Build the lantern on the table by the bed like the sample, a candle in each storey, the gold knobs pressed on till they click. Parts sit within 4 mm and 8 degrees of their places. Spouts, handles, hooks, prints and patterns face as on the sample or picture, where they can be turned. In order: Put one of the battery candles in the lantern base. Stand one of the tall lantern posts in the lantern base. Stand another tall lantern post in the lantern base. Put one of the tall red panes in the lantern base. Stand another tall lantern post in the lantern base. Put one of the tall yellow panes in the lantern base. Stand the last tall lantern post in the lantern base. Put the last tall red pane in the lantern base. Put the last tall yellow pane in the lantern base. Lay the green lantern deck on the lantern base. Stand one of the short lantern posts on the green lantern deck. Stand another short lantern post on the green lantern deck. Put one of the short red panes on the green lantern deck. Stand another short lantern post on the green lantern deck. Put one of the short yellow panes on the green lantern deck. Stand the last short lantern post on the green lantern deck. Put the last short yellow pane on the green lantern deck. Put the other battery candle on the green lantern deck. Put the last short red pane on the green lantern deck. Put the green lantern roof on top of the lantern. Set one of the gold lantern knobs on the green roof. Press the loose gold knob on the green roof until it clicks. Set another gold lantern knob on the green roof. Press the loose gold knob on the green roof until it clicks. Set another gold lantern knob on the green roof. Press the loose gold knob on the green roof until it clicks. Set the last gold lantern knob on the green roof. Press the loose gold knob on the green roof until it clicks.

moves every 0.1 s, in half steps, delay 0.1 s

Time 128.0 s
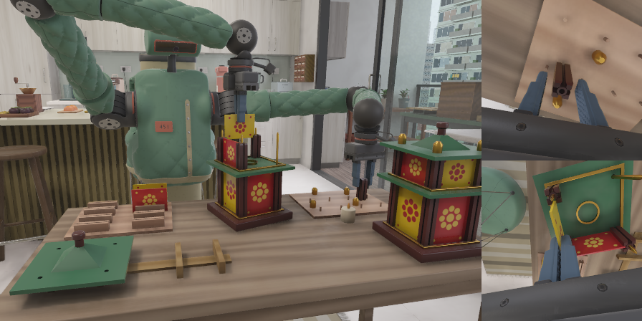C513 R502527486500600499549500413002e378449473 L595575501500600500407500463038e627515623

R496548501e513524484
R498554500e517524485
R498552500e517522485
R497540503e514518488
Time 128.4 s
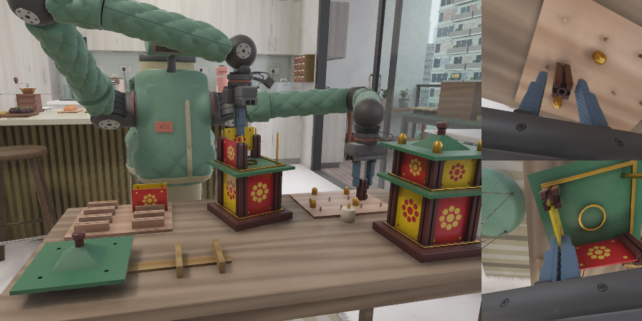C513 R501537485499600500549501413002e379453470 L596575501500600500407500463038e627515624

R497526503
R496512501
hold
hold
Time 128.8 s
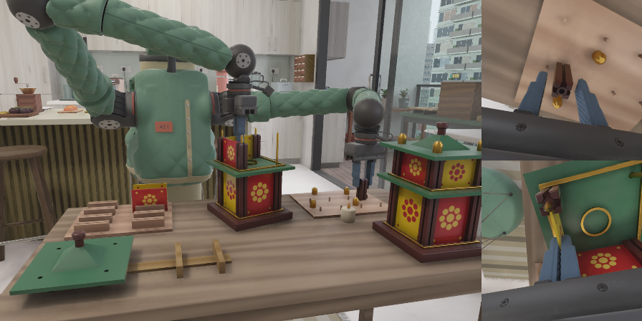C513 R501540486500600500549500413002e380454470 L596575501500600500407500463038e627515624

hold
R498502500500500500518 L498500500502500500462
hold
L498500500500500500500
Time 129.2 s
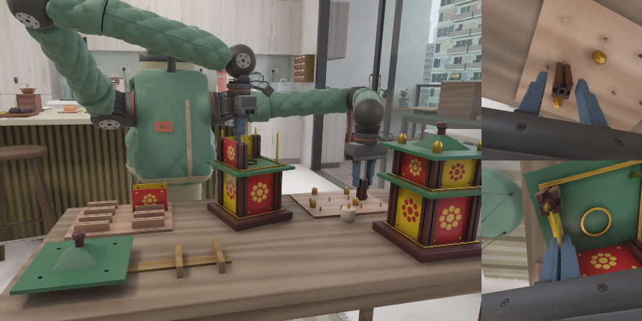C513 R501540485500600500549500413020e380454470 L596575501500600501407500463037e627515623

hold
hold
hold
R497498503
R497484503
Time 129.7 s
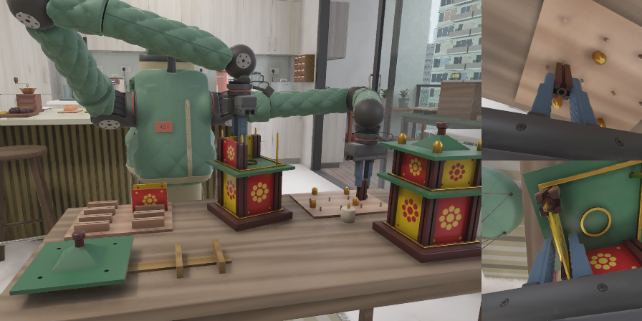C513 R501540486500600500549500413020e380454470 L596575501500600500407500463020e627515623

R496466501 L499494502
R492444500 L499482502
R482432503500502498500e483476515 L496466501
R451442502500506500500e454474516 L491444498
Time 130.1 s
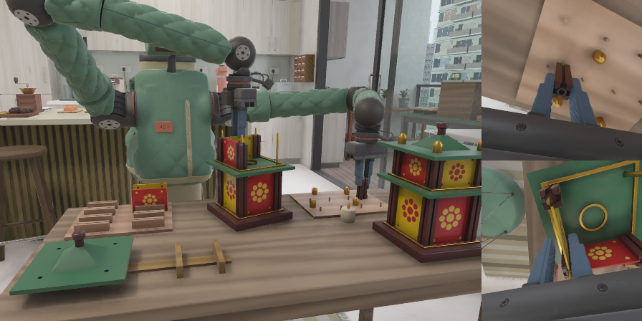C513 R500532485500600500549500413020e376450472 L596573501500600500407500463020e627514623

R418462502500512500500e429482514 L486424495
R399494501500514500500e413498508 L472410489
R397522502500514500500e414510503 L458406482500498500500
R399544501500514500500e420518502 L444414475500496500500e493448448
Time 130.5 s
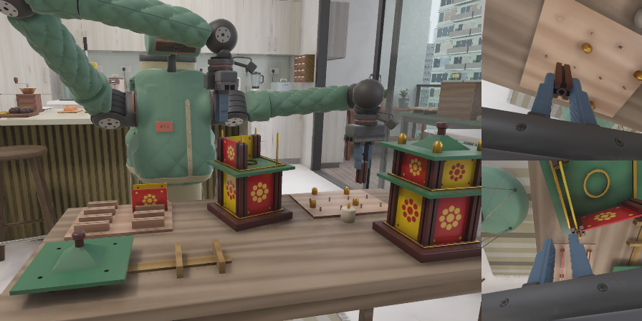C513 R484526486500600500541500409020e357448475 L592556499500600500407500463020e627509619

R405550500500514500500e422520501 L435422471500496500500e491442440
R405554502500512500500e424524503 L426430469500496500500e489442433
R406558503500512500500e424528503 L419434465500496500500e486442427
R408560503500512500500e429532504 L414442464500496500500e481442424
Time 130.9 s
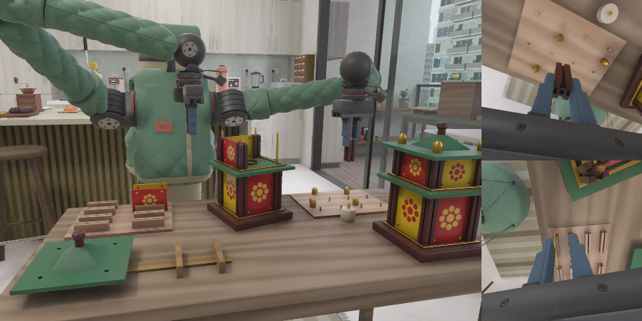C513 R464537486501600500532500405020e339453476 L578540493500600500408500460020e625497608

R410564502500514502500e429536504 L410446461500496500500e477440419
R416570503500512500500e436540502 L410452461500494500500e473442420
R424576501500510500500e444542500 L411452461e469442419
R438580501500508500500e458540496 L409450459500496500500e465442418
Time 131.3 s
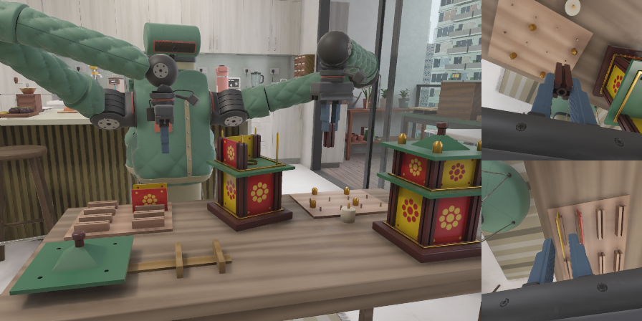C513 R446550486501600500524500403020e324461478 L560529485500600500410500457020e620485593

R455578501500506500500e475540490 L407452460500496500500e460442417
R474560503e493530487 L410454461500494500500e457444420
R488542503500502500500 L410452461498494500500e453444421
R495522503 L414458462498496500500e454452425
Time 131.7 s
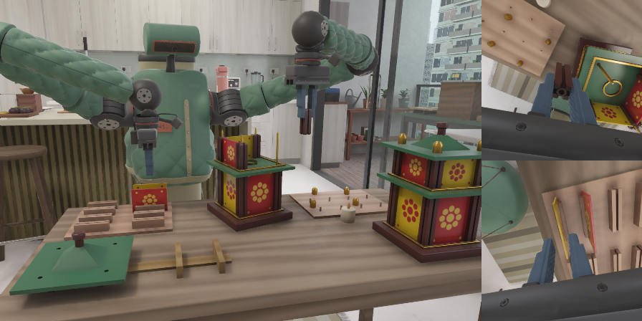C513 R438565486500600500520500402020e320467476 L541518476501600500411501454020e611473577

R496508501 L423470466500496500500e455460431
L445492479e468476448
L466508488e481490466
L486510495
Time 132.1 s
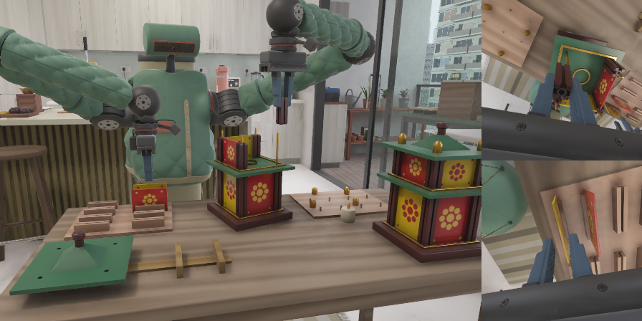C513 R437567486500600500520500402020e320467476 L527514469501600500412501452020e605467568

hold
R500500502
hold
hold
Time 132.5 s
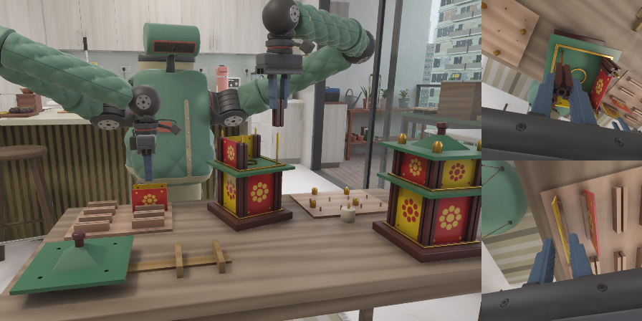C513 R437566486500600500520500402020e320467476 L526515469500600500412501452020e605467567

hold
hold
R500502502
hold
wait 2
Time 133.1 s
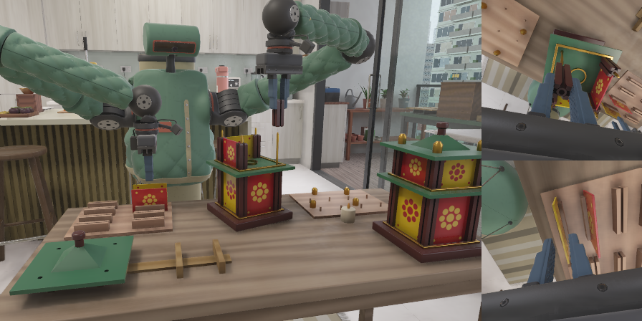C513 R438566486500600500520500402020e320467475 L526515469500600500412501452020e605467567

R498514500 L498514500500500502500
R498528500 L498528500
R498536500 L500536500
R499534502 L500538502
R499528502 L499554502e500516484
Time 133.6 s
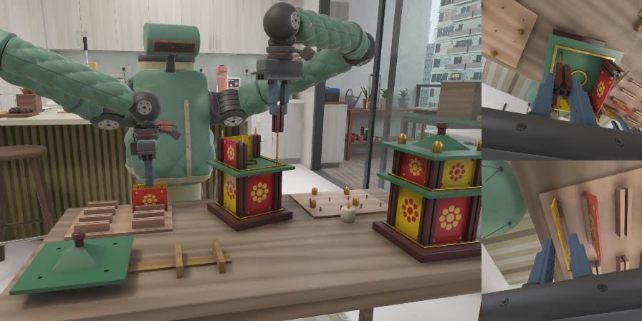C513 R438572486500600500520500402020e322470473 L526520469499600501412500452020e606471567

R499520502 L497570503e502520485
R498512500 L499578502e504524483
L499570502e504526483
L499550502
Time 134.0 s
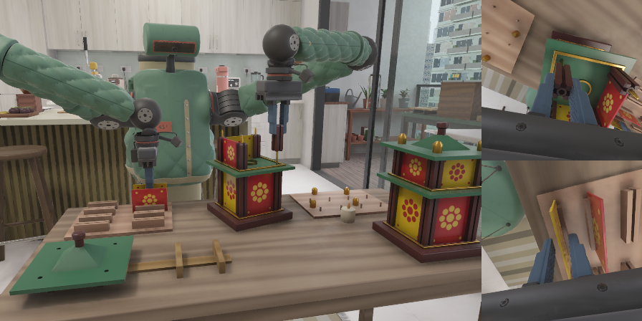C513 R438575486500600500520500402020e323471472 L526534469500600501412500452020e607475565

L499532502
R499500502 L499514502
hold
hold
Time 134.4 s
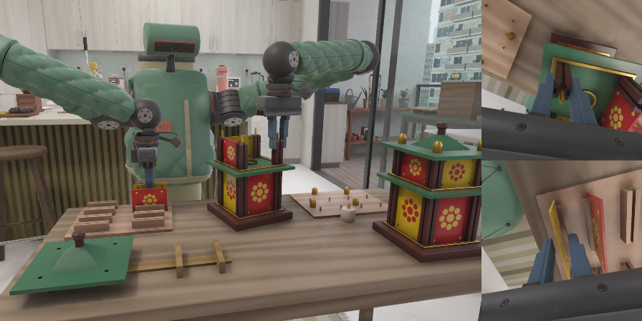C513 R438575486500600500520500402020e322471472 L526540469499600500412500452020e608477565

hold
R499502502500500500480 L498500500502500500533
hold
L499500502500500500500
L499500502
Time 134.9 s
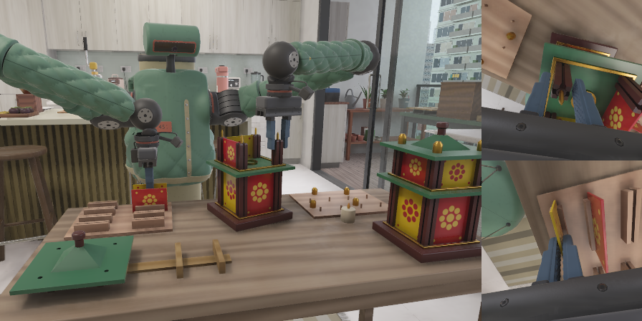C513 R438575486500600500520500402002e323472472 L526540469500600501412500452051e608477564

hold
hold
R498500500 L496490501
R498498500 L496472501
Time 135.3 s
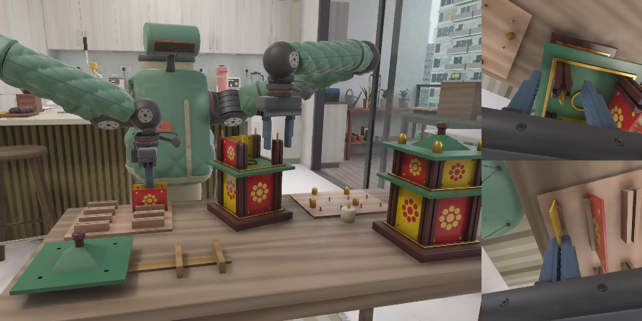C513 R438575486500600500520500402002e323472472 L526539469499600501412500452053e608477564

R498488500 L500452502500498500500e491480498
R499474502 L507438502500494500500e491474504
R499454502e494474516 L521442501500486500500e494480508
R500436502 L539462498500474498500e502492514
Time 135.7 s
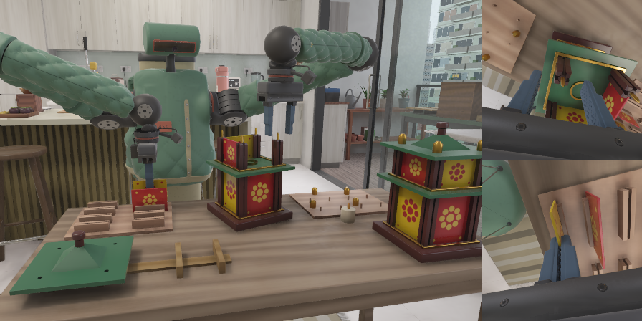C513 R438570486500600500520500402002e321468474 L528528469499600501415500448053e607473567

R504416499 L553492497500466500500e508504515
R510400498 L559520495500464500500e512514514
R517394496500498500500 L559538495500462500500e514518513
R529394493500496502500 L557544496500462498500e513522511
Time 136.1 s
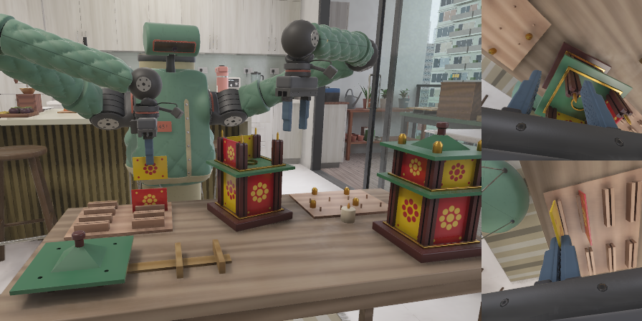C513 R440550485500600500520500402002e319460480 L540530467499600501431500428053e610475572

R542394487500494500500 L558546493500462498500e513522509
R554402484500492500500 L559546495500464500500e511522510
R565414481500492500500 L557548496500464500500e511520510
R575426479500492500500 L555550496500464498500
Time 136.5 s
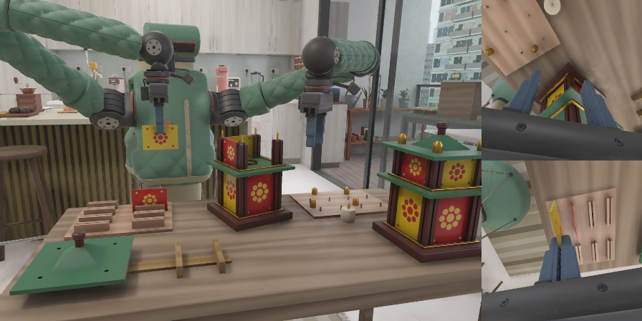C513 R451529482500600500525500403002e327451482 L553540466499600501453500412053e614480577

R584434474500490500500 L555552496500462498500
R592446472500490498500 L557556496500462498500
R598458471498488499500e602484480 L557564496500462498500e509526504
R602468470498488499500e607488481 L554576494498464499500e508526500
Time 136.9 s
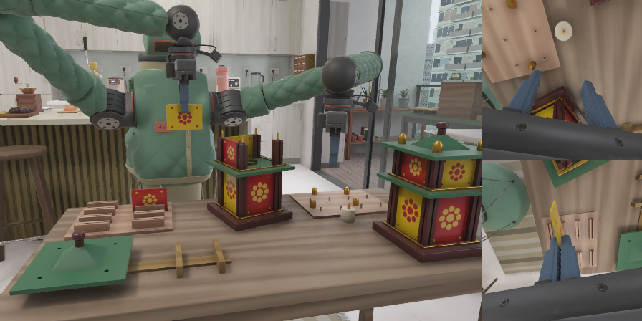C513 R471516476500600500533500405002e345446479 L565552465500600501479500402053e617486580

R604472469500488500500e612496479 L547582496498468500500e507528496
R604474469500488500500e610504480 L536580497500476500500e506528490
R606476469500486498500e613508481 L523570500500484498500e502524485
R605484467500488498500e613512483 L508548500
